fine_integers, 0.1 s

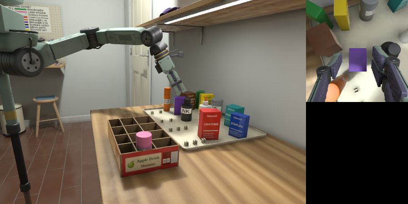R 829 -66 920, 48 -15 -87, -29 -96 0, 53. Base. Camera 495 -831 1082, 26 93 -26, 96 -27 2
82943,-6567,91989,29303,-4419,7825,5344,0,0,0

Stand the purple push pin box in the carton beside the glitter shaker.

82925,-6640,91536,29302,-4427,7828,5345,-13,3,0
